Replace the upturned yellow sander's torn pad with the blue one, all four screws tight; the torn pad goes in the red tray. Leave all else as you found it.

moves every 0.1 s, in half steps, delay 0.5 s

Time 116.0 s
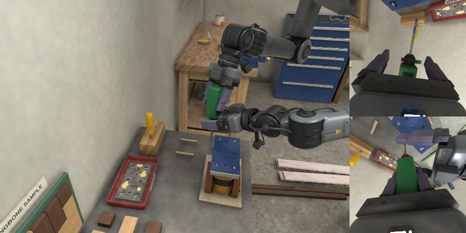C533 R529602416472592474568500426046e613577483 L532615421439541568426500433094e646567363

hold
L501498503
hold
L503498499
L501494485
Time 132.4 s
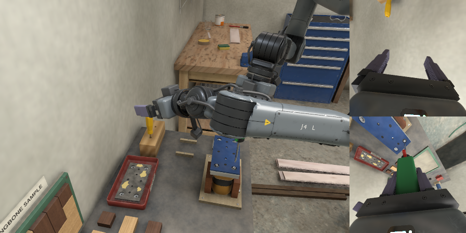C533 R545602390474592472572500431046e606575479 L482592402439541568426500433094e598573345

R504514505
R506516505
R507520508
R507522508
hold
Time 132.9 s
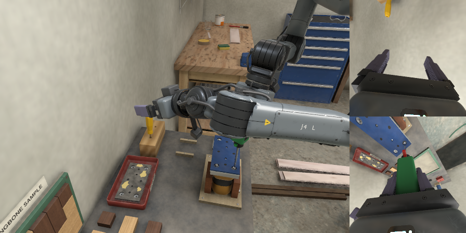C533 R545608390474592472572500431046e607575480 L482592402439541568426500433094e598573345

hold
hold
hold
hold
hold
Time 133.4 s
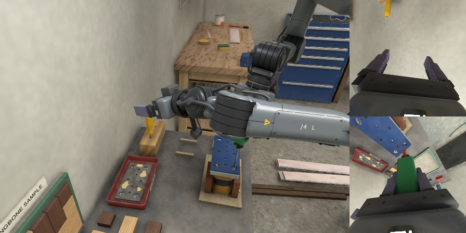C533 R545608390473592471572500431046e608576481 L482592402439541568426500433094e598573345

hold
R505520507
hold
R505520507
hold
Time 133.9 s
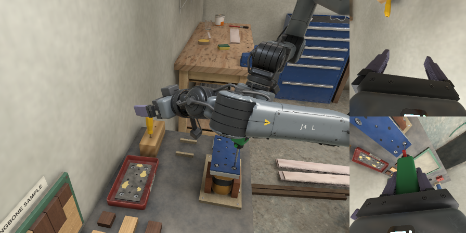C533 R545608390472592471572500431046e608576482 L482592402439541568426500433094e598573345

hold
R505520507
hold
R505520507
hold
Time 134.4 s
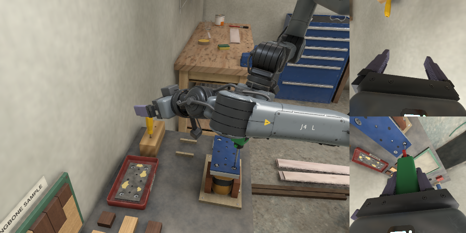C533 R545608390472592471572500431046e608576482 L482592402439541568426500433094e598573345

R505520507
R507520508
hold
hold
R505520507
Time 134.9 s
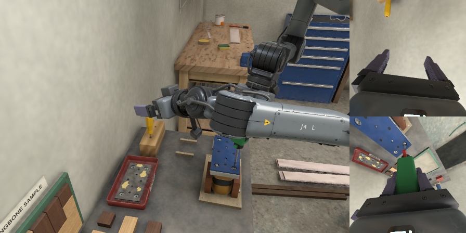C533 R545609390472591470572500431046e608576482 L482592402439541568426500433094e598573345

hold
R507520508
hold
hold
R506522510
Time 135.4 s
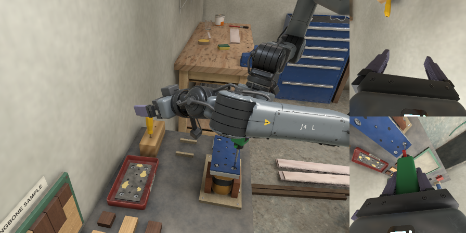C533 R546609391472591470573500431046e608576483 L482592402439541568426500433094e598573345

hold
hold
hold
hold
hold
